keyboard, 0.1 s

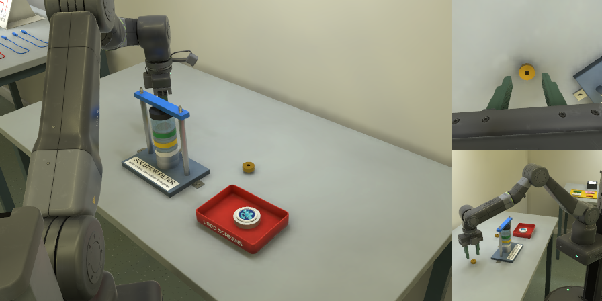R -193 613 1145, 0 100 0, 16 0 -99, 45. Camera 668, -2 55 84, 100 4 0

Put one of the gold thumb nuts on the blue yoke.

> f5 q4
